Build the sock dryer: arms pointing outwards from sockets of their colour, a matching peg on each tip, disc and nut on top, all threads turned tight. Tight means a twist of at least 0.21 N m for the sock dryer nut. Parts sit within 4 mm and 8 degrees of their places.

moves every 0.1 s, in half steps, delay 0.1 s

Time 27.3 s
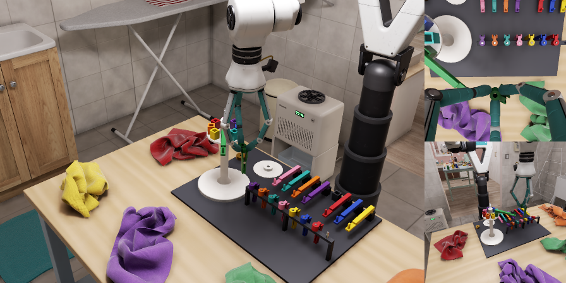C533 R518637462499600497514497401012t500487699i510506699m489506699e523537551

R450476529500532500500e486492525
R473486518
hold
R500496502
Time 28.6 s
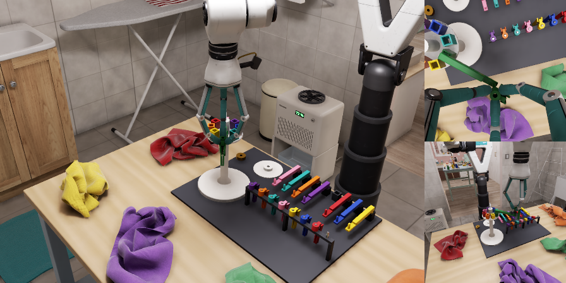C533 R509638467501600501495501400012t500487699i510506699m489506699e521538554

R504522504
R504522502502500500500
R504520498504500500500
R504518498512500501500
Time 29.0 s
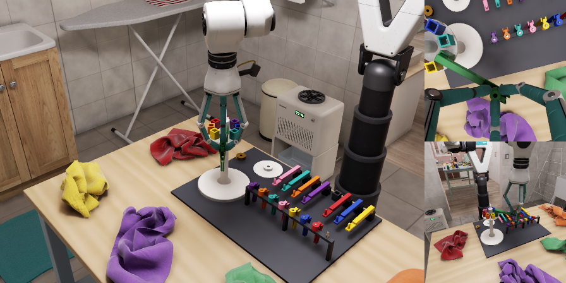C533 R509642467501600503495503400012t500487699i510506699m489506699e520541553

R502512496520500499500
R504504494518500499500
hold
hold
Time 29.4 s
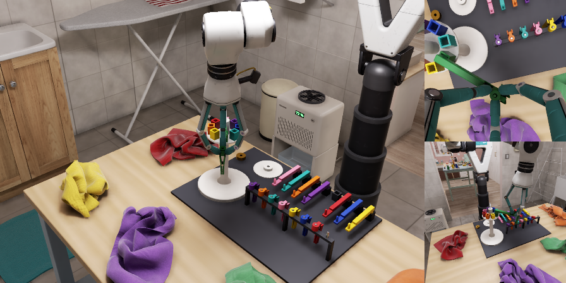C533 R509644467502599513495513401012t500487699i510506699m490506699e524546545

hold
hold
hold
hold
hold
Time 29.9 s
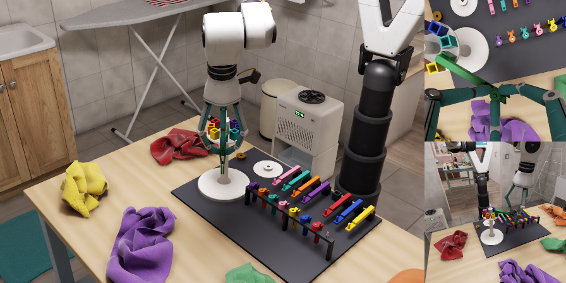C533 R509644467502599513495513401012t500487699i510506699m490506699e525546545

hold
R506498500
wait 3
Rt500502499i497498499m503499499
Rt500501500i500500501m500500501
Rt500499500i501501500m499500500
Rt500498500i501501500m499501500
Rt500498500i501501499m499501499
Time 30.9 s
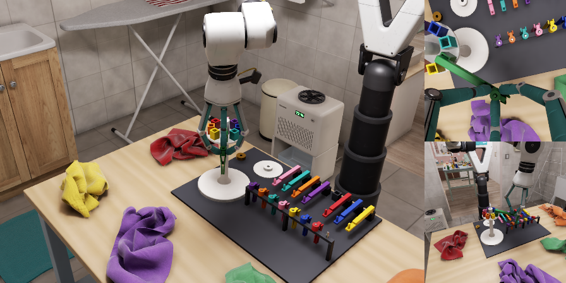C533 R509644467502599513495513401014t500486699i511506700m488507700e525546545

hold
Ri501500500
Ri502501500m499501500
hold
